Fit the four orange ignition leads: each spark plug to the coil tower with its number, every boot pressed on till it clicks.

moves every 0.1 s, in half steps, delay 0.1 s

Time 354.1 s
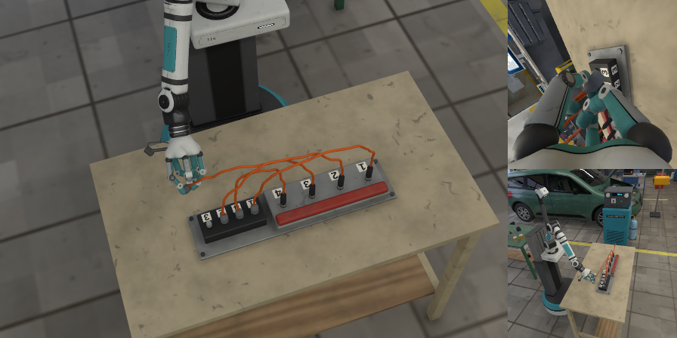C557 R424919503519565426585527545013t500480650i480507593m506511642r494509643l474491608e427802616

R509498463490482469500
R513504464492480470500
R521508465496478471500
R527512467497476473500
R531516469498476477500
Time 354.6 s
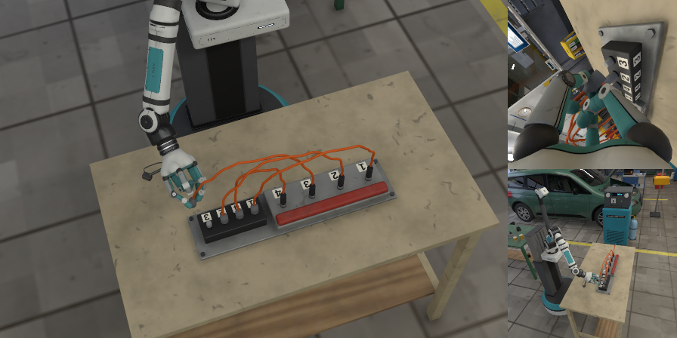C557 R429920493548552430580507560013t500481650i480507593m506511642r494509643l474491608e420814605

R530518473500478480500
R526516481501480484500
R523514486502484488500
R518510489502488492500
R514506493499492496500
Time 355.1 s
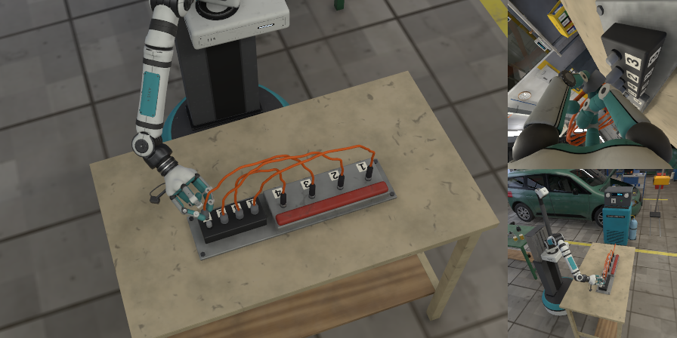C557 R437925488566545440569496572013t500481650i480507593m506511642r494509643l474491608e417825596

R507502497498496498500
hold
hold
R500504498502500500500
R501514496504500499500
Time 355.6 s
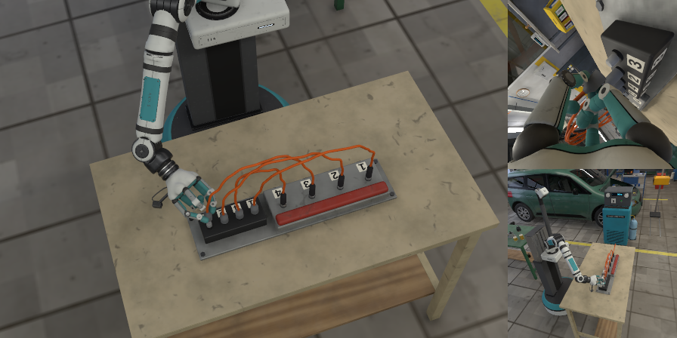C557 R437926487567545441568495574013t500481650i480507593m506511642r494509643l474491608e417827595

R501520496506502499500
R499518496
R498512498502502500500
R500508502
R500504502
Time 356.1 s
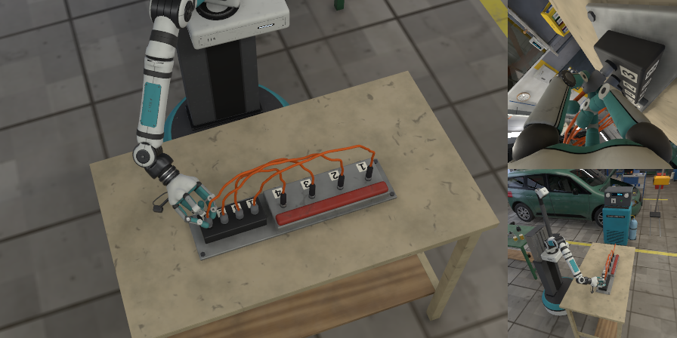C557 R437930486567547442568492572013t500481650i480507593m506511642r494509643l474491608e417830593

R502504502
R500504502
R500504502
R500502502
hold
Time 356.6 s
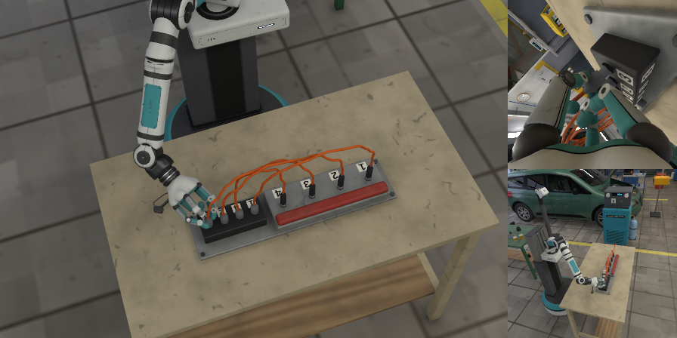C557 R437932486567547442568492572013t500481650i480507593m505511642r493510643l474491608e417831593

hold
R500502500
R500506500
R502508502
R502508502
R500510502
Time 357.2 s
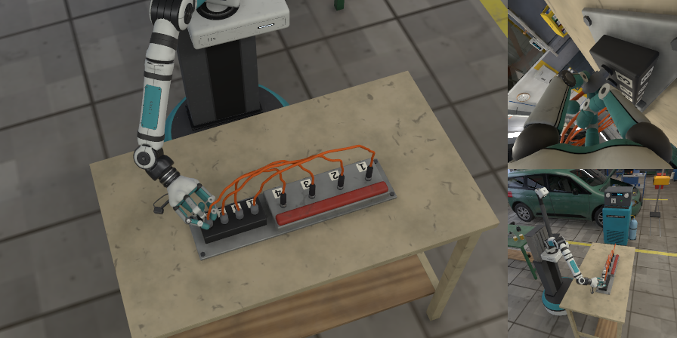C557 R437933486567547442569492572013t500481650i480507593m505512642r493510643l474491608e417832592

R500510502
R502514502502500500500
R502516502
R502518502
R502522502
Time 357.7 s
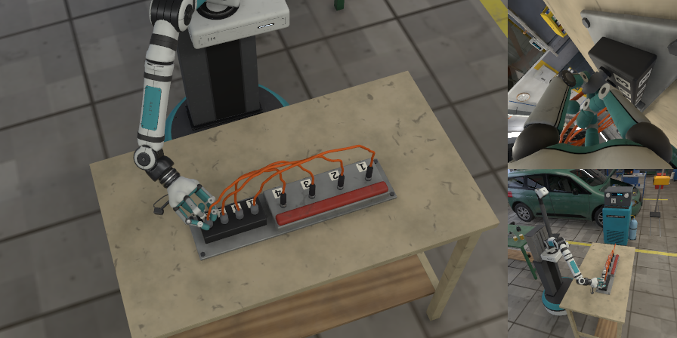C557 R437933486567546442568493573014t500481649i480507593m503512642r492510643l474491608e416833592

R501524504
R501526504
Rt500511495
Rt500516492
Rt500523487
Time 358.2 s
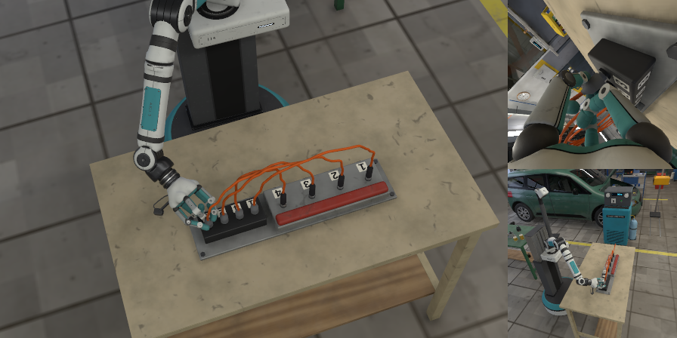C557 R437934486567546442568493573014t500481650i480507593m501512641r489509643l474491608e416834592

hold
Rt500524487
R500514502t500524487
R500508502502500502500
R502508502495500505500
R501506504486502507500
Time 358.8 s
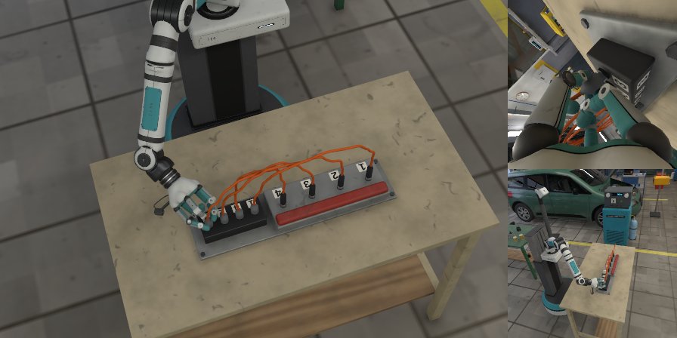C557 R437934486567546441568496573013t500481650i480507593m501511641r489508643l474491608e417833592

R501506504482502509500
R501508504482500507500
R501508504489500504500
hold
R502508502
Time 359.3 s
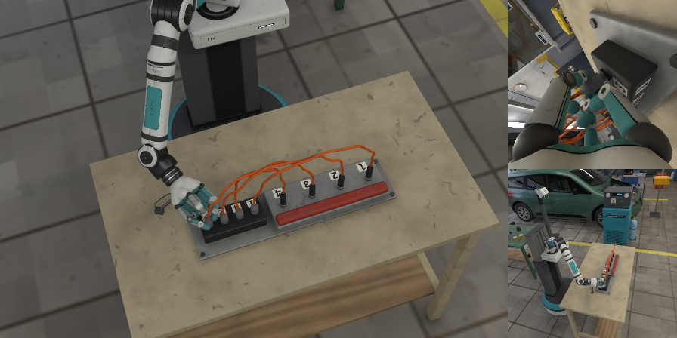C557 R438934486564541435568507573013t500481650i480507593m500511640r489508643l474491608e417832592

R501508504
R499510504
R497510504
R497510504
R498510502
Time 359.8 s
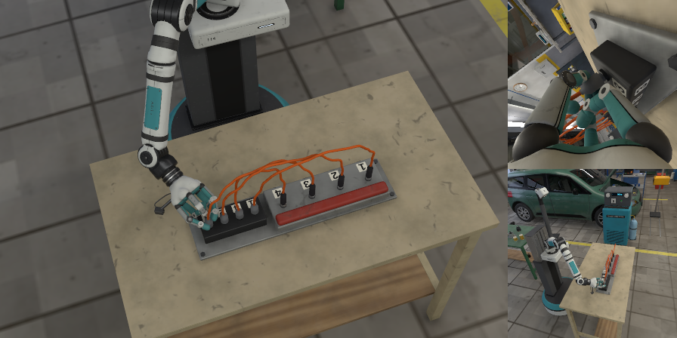C557 R438935487564541435568508573013t500481650i480507593m500511640r489508643l474491608e417833592

R498512502
hold
R500512502
R500514502
R500516502
R500518502
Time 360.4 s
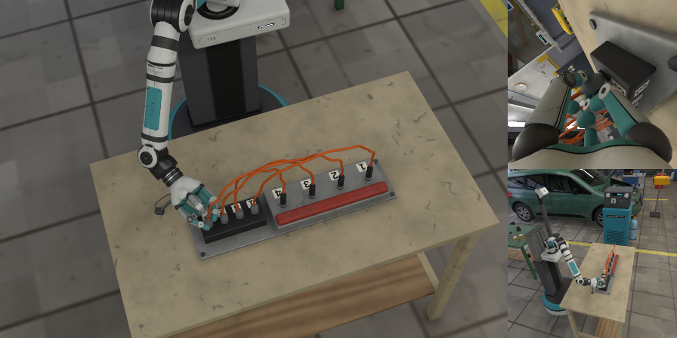C557 R438935486564541435568508573013t500481650i480507593m500511640r488508643l474491608e417833592

R500520502
R500520502
hold
hold
hold
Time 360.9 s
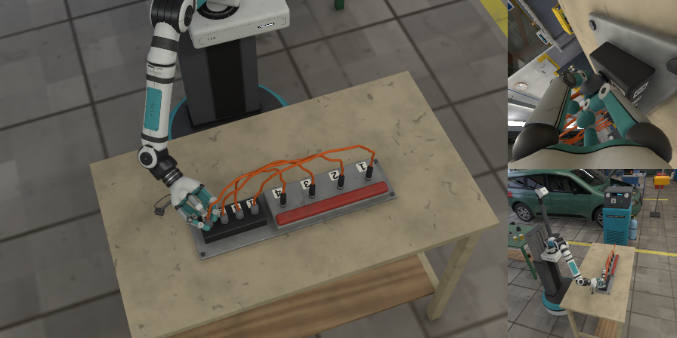C557 R438935486564540435568508573014t500481650i480507593m499511640r487508643l474491608e417834592

hold
R499514504
R499508504
R499504504
R499502504
R499502504
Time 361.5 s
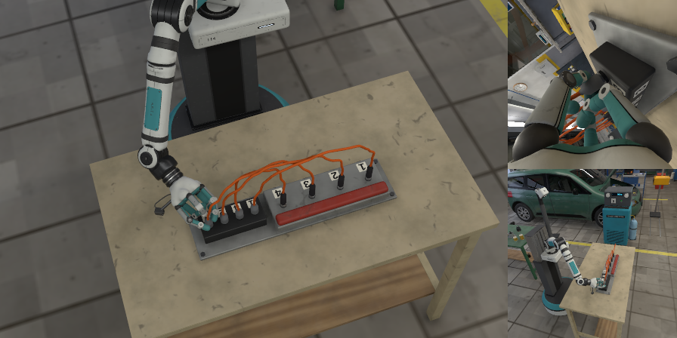C557 R438935486564541435568508572014t500481650i480507593m499511640r488508643l474491608e417833592

hold
R499502504
hold
R500502502500500502500
R502502502496500507500
R504502503494500511500
R505504505490500510500
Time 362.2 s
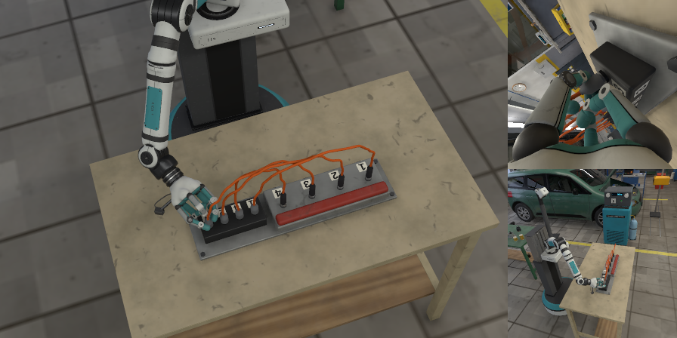C557 R438935486563542434568511572013t500481650i480507593m499511640r488508643l474491608e417832592

R503504507487500504500
R499504506489500494500
R495504505494500489500
R493504503502500488500
R494504501508500489500
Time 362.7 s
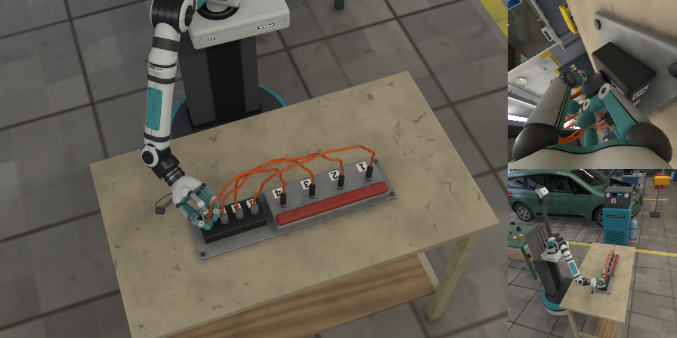C557 R438935487564535431569515571013t500481650i480507593m500510640r489507643l474491608e416834591

R496504497513500494500
R497504495516500501500
R501502496513500509500
R502504498506500513500
R504504501499500514500
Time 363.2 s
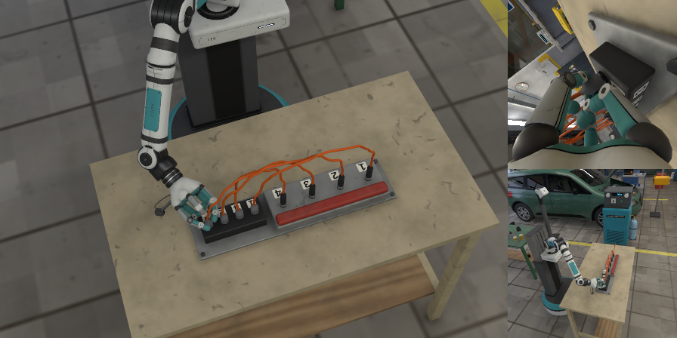C557 R438935486564542435568508573013t500482650i480507593m500511640r488508643l474491608e417833592

R505506503493500513500
R503506505489500504500
R501506506491500496500
R497506504497500493500
R498506502503500495500
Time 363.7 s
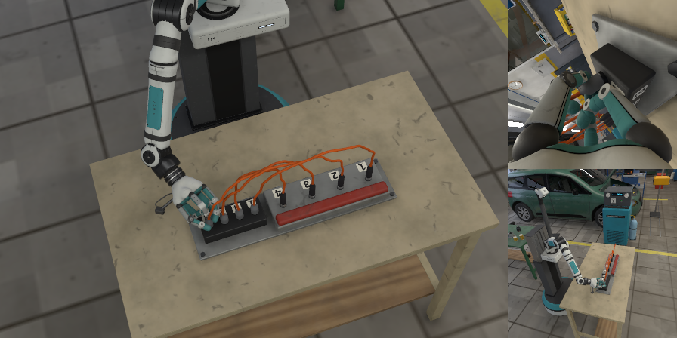C557 R438936486562540433568515572013t500482650i480507593m500511640r488507643l474491608e417833592

R498508502
R497512504502500498500
R497514504
R497516504
R499516504
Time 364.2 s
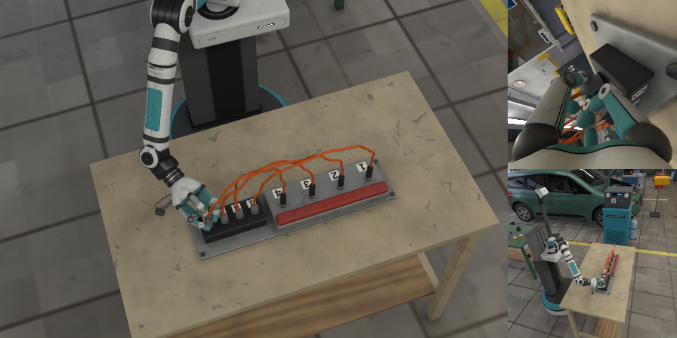C557 R438936486563539433568513572013t500482650i480507593m499511640r488507643l474491608e417834591

R499516504
hold
hold
R500508502
R500502502
R500498502
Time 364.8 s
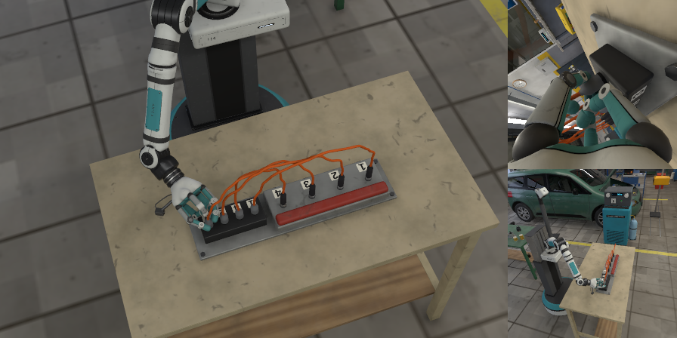C557 R438936486563539433568513572013t500482650i480507593m499511640r488507643l474491608e417834592

R500496502
R500494502
R500492502
hold
hold
